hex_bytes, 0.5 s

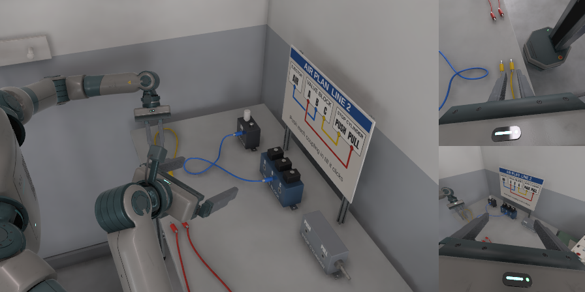R -24 637 666, 48 45 75, 81 9 -57, 128. L -217 1036 1218, 11 85 -52, -98 0 -21, 28. Base. Camera 1118, 1 64 77, 100 -1 0

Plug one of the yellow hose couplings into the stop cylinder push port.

80080080080080080000080A7FEAC77D57F780CC70800800800
